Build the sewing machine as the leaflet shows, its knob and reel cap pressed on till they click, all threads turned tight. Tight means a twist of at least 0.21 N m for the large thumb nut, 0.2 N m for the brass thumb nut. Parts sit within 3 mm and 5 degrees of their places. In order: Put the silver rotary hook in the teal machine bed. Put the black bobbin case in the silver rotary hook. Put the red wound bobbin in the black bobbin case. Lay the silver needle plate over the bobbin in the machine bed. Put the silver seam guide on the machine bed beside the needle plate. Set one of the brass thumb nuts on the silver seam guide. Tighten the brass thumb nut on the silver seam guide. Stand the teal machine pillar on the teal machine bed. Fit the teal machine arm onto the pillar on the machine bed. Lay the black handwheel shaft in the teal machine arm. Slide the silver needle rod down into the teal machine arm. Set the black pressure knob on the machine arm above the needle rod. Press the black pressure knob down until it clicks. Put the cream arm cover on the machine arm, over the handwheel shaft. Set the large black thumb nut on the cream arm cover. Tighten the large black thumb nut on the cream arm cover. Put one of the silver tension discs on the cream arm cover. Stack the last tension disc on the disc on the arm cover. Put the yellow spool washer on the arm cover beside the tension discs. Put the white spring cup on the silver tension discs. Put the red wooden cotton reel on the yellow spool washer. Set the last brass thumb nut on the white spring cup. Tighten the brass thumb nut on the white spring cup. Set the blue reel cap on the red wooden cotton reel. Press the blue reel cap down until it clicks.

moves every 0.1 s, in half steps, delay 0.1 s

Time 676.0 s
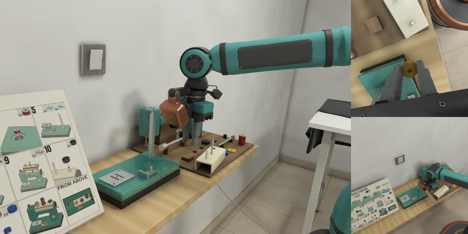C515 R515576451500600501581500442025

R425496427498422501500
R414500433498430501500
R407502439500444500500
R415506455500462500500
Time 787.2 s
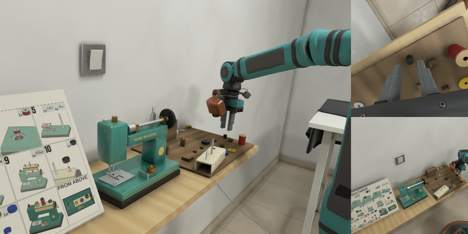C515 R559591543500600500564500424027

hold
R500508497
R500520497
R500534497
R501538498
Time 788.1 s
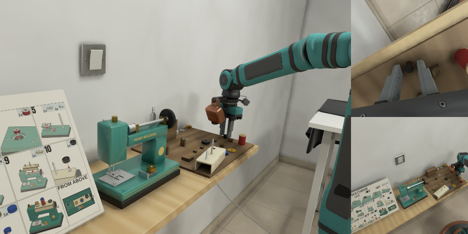C515 R559599543500600499564500424027

hold
R501498498501500498473
hold
hold
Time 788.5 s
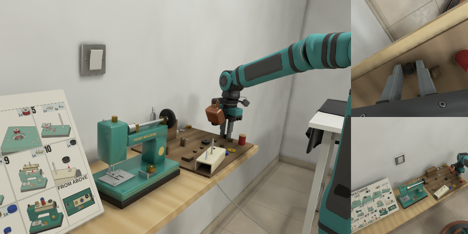C515 R559599543500600500564500424014

hold
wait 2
R500482497
R500460497
R500428497
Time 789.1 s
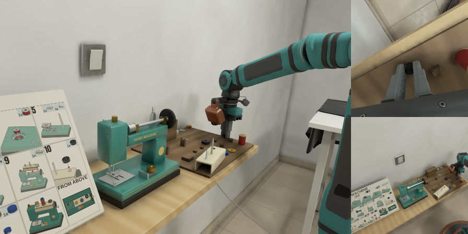C515 R559598543501600500564500424014

R498402496
R493380489
R484368476
R469370459
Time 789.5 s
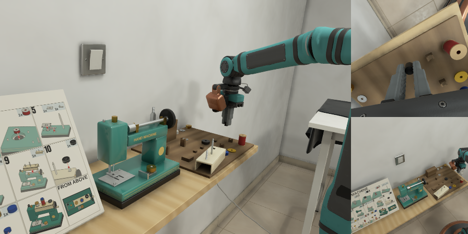C515 R558580541500600500564500423014

R454382440500498500500
R436406420
R425426406
R416448395
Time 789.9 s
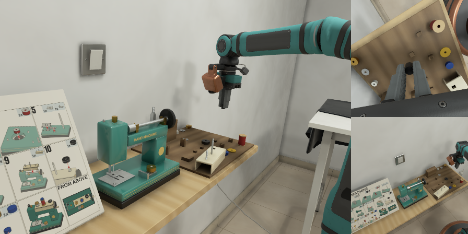C515 R549563530501600500565500424014

R413464389
R410474386
R410478386
R410478386
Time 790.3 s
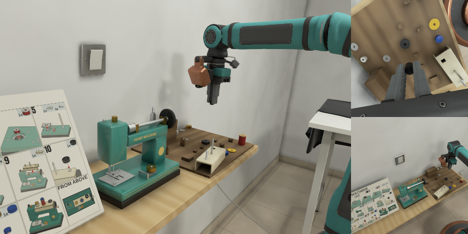C515 R536558515501600501565500424014

R410478386
R410478386
R409478385
R409480385
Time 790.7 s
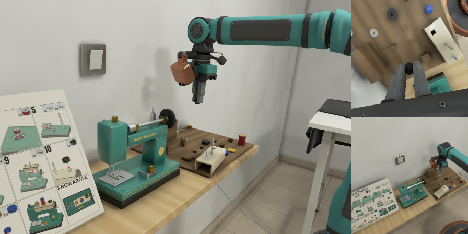C515 R520554495501600501565500424014

R409480385
R410480386
R410478386499498502500
R410478386
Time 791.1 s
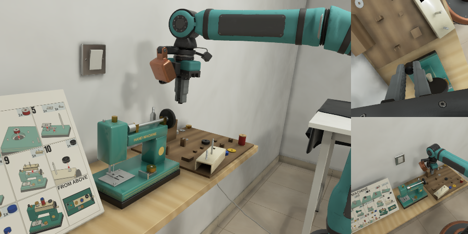C515 R505551476501600501565500424014

R408478386
R408480386
R408480386
R410482387
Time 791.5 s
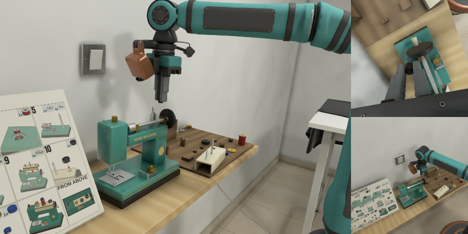C515 R490547458501600501566500425014

R410486387
R408490386
R408494386
R412500391
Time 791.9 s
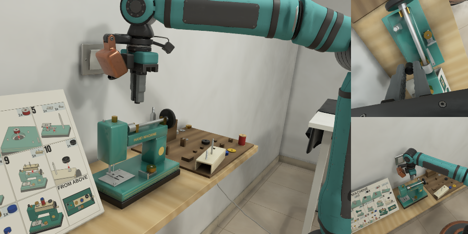C515 R475545440501600501566500425014

R421504399
R436506418
R453506438
R473504464
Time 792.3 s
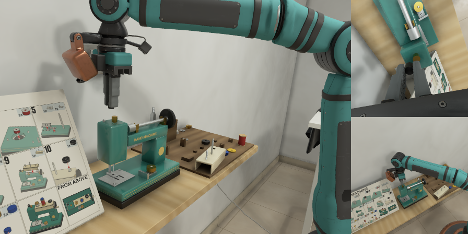C515 R463546425500600501566500425014

hold
hold
hold
hold
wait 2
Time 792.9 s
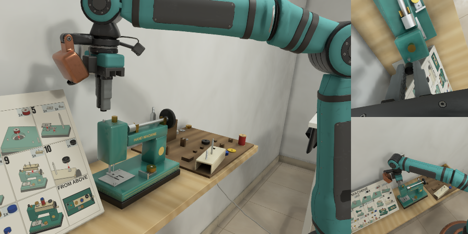C515 R461547423500600500566500425014

R504496501
R505496504
hold
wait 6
R503510500
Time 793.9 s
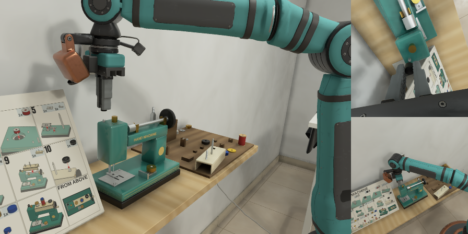C515 R461547424500600500566500425014

R504522498499500502500
R504528498
R503528500
R503522500
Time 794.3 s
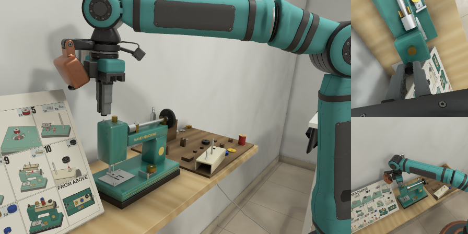C515 R462551423500600500566500425014

R502520501
hold
hold
hold
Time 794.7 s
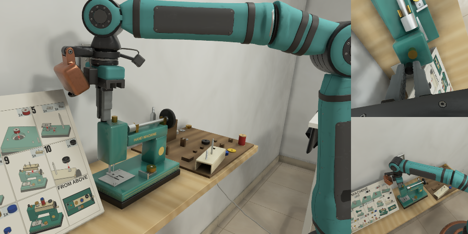C515 R461554423500600500566500425014

hold
R503498500500500500510
R503498500500500500507
hold
hold
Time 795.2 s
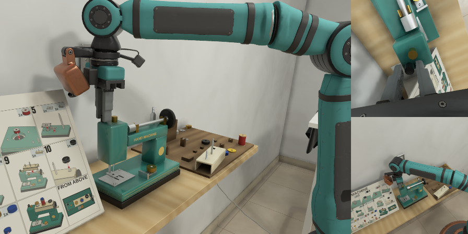C515 R461554423500600500566500425021

R504492501
R504486501
R503478500
R503474500
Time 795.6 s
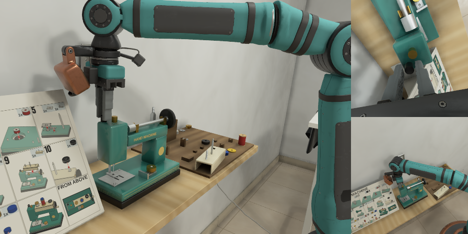C515 R462553423500600500566500425021

R503478500
R503484500
hold
hold
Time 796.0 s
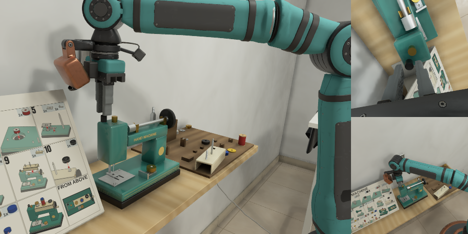C515 R462550423500600500566500425021

hold
R503498500500500500479
hold
hold
hold
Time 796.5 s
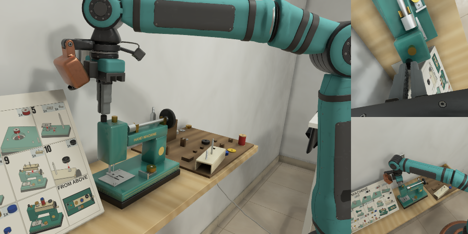C515 R461550423500600500566500425000

R503500500
R503504500
R503508500
R503512500
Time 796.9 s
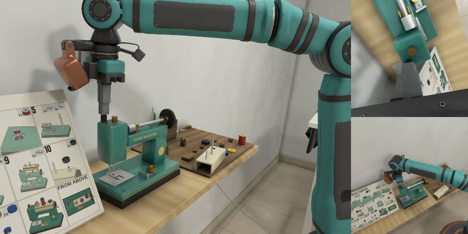C515 R461551423500600500566500425000

R503514500
R502518501
R502522501
R502528501
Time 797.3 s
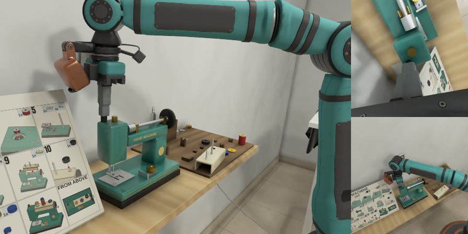C515 R462551423499600500566500425000

R502528501
R502530501
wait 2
R502514501
R502498501
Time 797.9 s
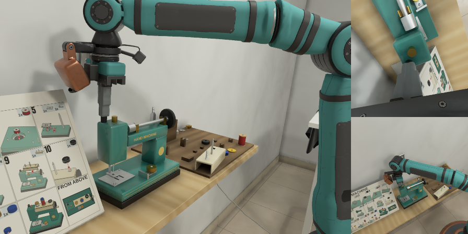C515 R462551423499600499566500425000

R503486500
R503476500
R504474501
hold
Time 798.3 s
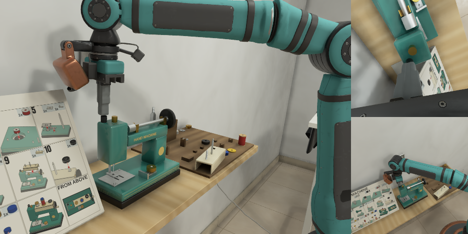C515 R461550423500600500566500425000

hold
hold
R503496500
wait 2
R510484495
R521472491500498500500
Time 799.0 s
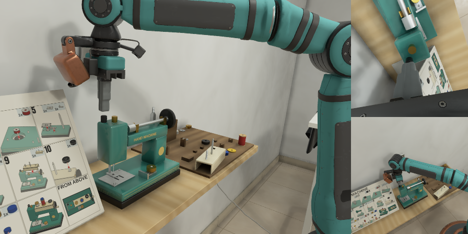C515 R461548423500600500566500425000

R552472487501494498500
R582484492503490500540
R608506511504486498540
R622522536503484497540
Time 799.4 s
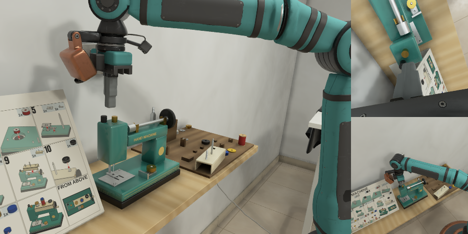C515 R467545422500600500568500426001

R623536557503482497540
R622542568503480497525
R620546571504480496500
R621546572504480496500
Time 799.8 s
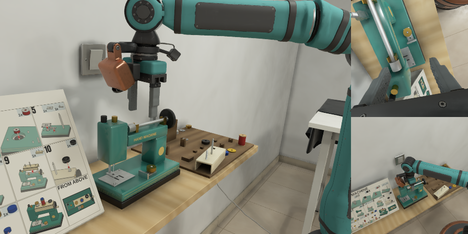C515 R489551431502600502576500434066

R619548573505480496500
R620546573505480496500
R619546576505480496500
R617546576505480497500
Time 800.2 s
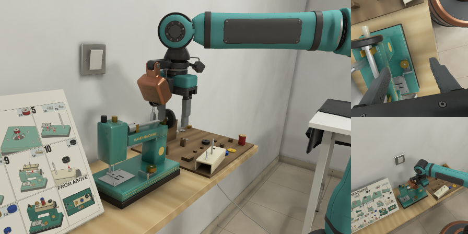C515 R506558441503600504582500442066

R612548579505480497500
R607548584505480497500
R593546592505482497500
R576542593504486498500
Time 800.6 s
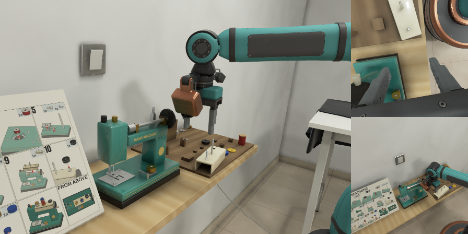C515 R526568456504600507588500453066

R553532583
R531522565502496499500
R515510542
hold
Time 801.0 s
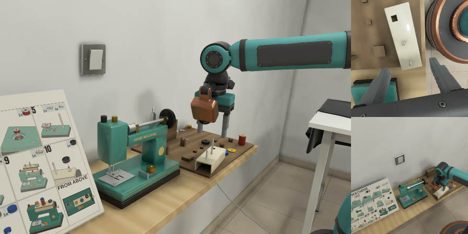C515 R534573468504600508591500458066

hold
R503498501503500501500
hold
R502498499
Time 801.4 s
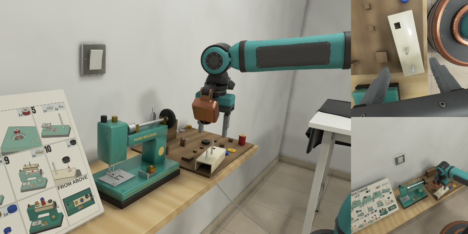C515 R535573470504600509591500458066

hold
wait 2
R499500498
hold
hold
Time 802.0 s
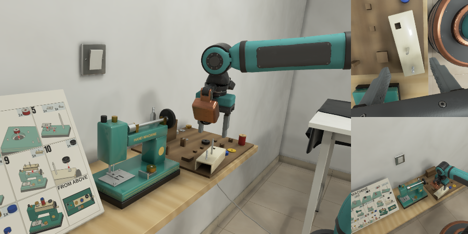C515 R535574470504599510591500458066

hold
hold
R501512497
R501528497
R502544499
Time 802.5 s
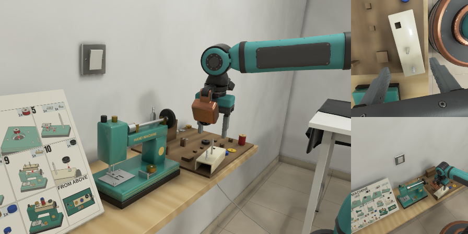C515 R535575470504599510591500458066

R502552499
R502558499
R502560499
R502560499
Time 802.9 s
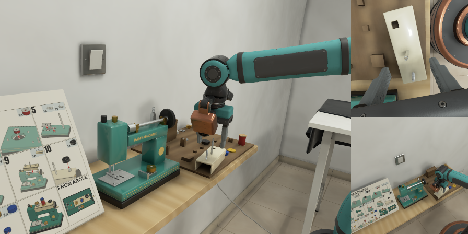C515 R535583470504599510591500458066

R502558499
R502548499
R502538499
R502522499
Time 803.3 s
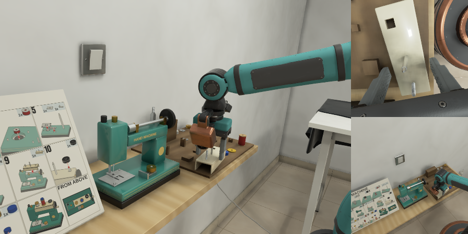C515 R535593470504599510591500458066

hold
hold
hold
R499498498500500500478
hold
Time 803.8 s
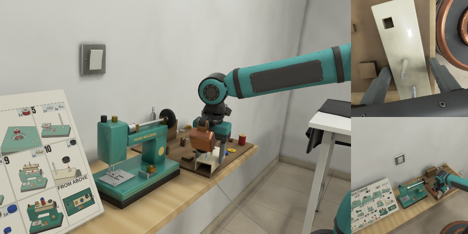C515 R535595470504599510591500458066

hold
R502498499
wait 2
R502482499
R505462497
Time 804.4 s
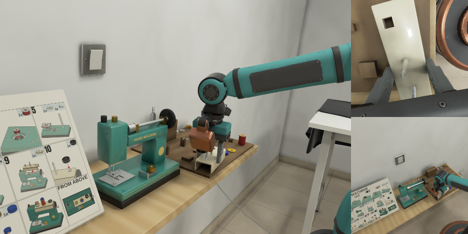C515 R535595470504599510591500458054

R517434490500502500500
R528410478500504500500
R523392463500506500500
R506384453502508499500
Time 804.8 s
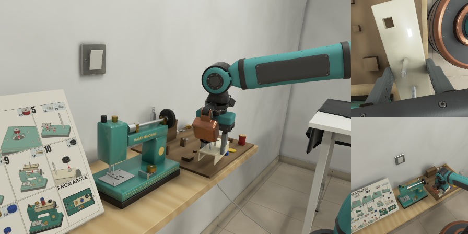C515 R537585468504599509590500457054

R473388444502510499500
R442396442500512500500
R417406439500512500500
R403414438499512498500
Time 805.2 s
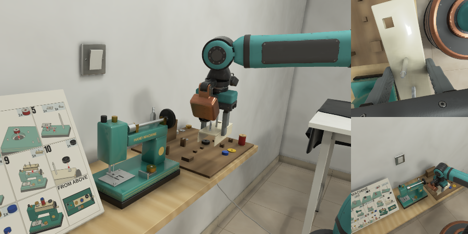C515 R533567460505599510588501452054

R397418439500512500500
R394422441500512500500
R392424442498512501500
R389428445498512501500
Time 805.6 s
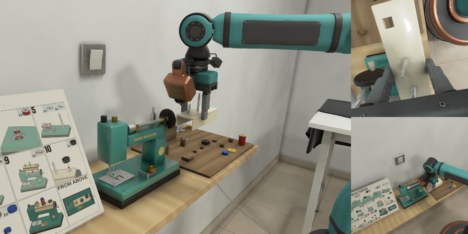C515 R514552449506599509584500445054

R383436450498512501500
R380444456500512500500
R379458468500510500500
R385472478500508500500
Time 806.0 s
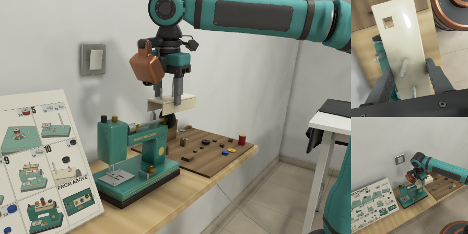C515 R497544442506599509580500440054

R404486490500506500500
R429496497
R460498501
R481498502
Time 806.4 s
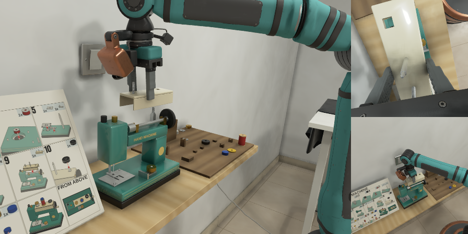C515 R481542440507599508578500438054

hold
hold
R503496500
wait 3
R506496501
hold
hold
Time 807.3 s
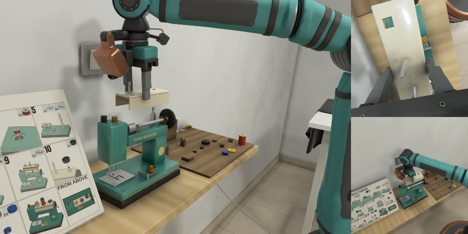C515 R479542440507599508578500438054

hold
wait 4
R517496492
R530498483
R553506468
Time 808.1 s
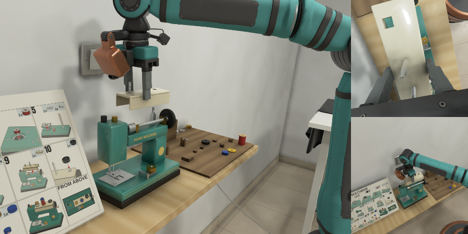C515 R480542440507599508578500438054

R572518455500498500500
R586536447500496500500
R592552442500494500500
R588570444
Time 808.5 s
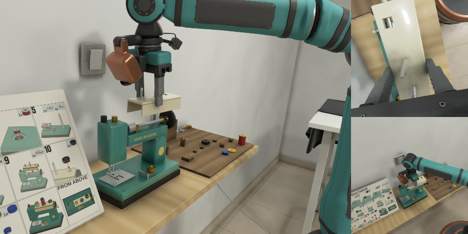C515 R492546433507599509579500438054

R581586448498494501500
R567600456
R555610466498494501500
R536618478
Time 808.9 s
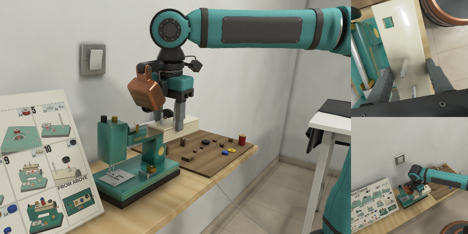C515 R504561424506599509581500441054

R522622489500494500500
R506618498
R498608504500496500500
R495588506
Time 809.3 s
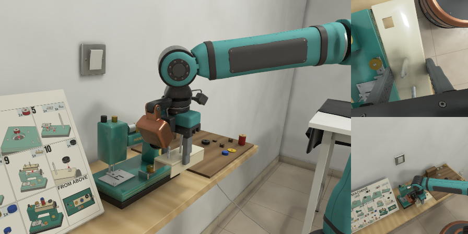C515 R507579422506599509582500443054

R495564506
R496536505
hold
hold
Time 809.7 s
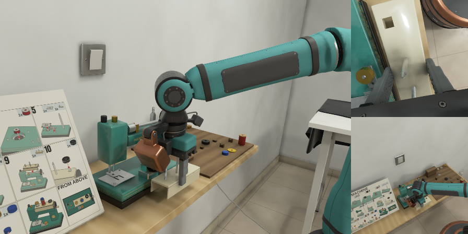C515 R506592423506599508583500444054

R503496501
hold
hold
R502508499
R502520499
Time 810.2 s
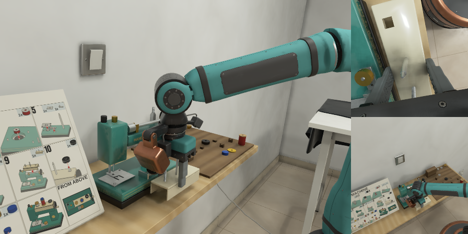C515 R506592423505599508583500444054

R502526499
R503524501
hold
R503506501
